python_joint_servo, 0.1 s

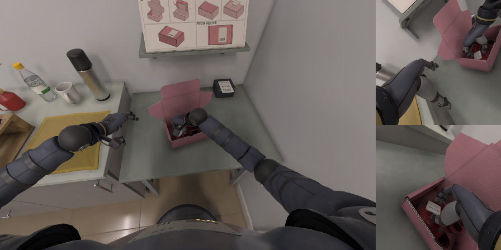R joints 32 12 -48 89 28 -65 6, 537 18 53, 0 0 -100, 75 66 0, 36, tips 15 20 125, 24 71 126, 6 70 125, -10 43 56, -22 42 51. L joints 11 63 -29 130 32 -52 38, 470 227 173, 22 -9 -97, -92 32 -24, 96, tips 15 13 123, 24 -106 124, 6 -106 125, -10 -40 66, -22 -39 60. Torso joints 770. Base. Head -3 54. Camera 123 -4 672, 59 -3 -81, -5 -100 0
right.servo_j([0.552, 0.215, -0.831, 1.556, 0.481, -1.133, 0.107])
right.gripper.move(0.036)
right.move_thumb(0.015, 0.020, 0.125)
right.move_index(0.024, 0.071, 0.126)
right.move_middle(0.006, 0.070, 0.125)
right.move_ring(-0.010, 0.043, 0.056)
right.move_little(-0.022, 0.042, 0.051)
left.servo_j([0.200, 1.096, -0.510, 2.275, 0.556, -0.905, 0.659])
left.gripper.move(0.096)
left.move_thumb(0.015, 0.013, 0.123)
left.move_index(0.024, -0.106, 0.124)
left.move_middle(0.006, -0.106, 0.125)
left.move_ring(-0.010, -0.040, 0.066)
left.move_little(-0.022, -0.039, 0.060)
torso.move(0.770)
base.move(0.000, 0.000, 0.000)
head.move(-0.053, 0.943)

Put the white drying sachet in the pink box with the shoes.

right.gripper.move(0.044)
right.move_thumb(0.015, 0.016, 0.125)
right.move_index(0.024, 0.077, 0.126)
right.move_middle(0.006, 0.076, 0.125)
right.move_ring(-0.010, 0.041, 0.060)
right.move_little(-0.022, 0.041, 0.055)
left.move_index(0.024, -0.106, 0.125)
left.move_little(-0.021, -0.039, 0.059)
head.move(-0.054, 0.943)
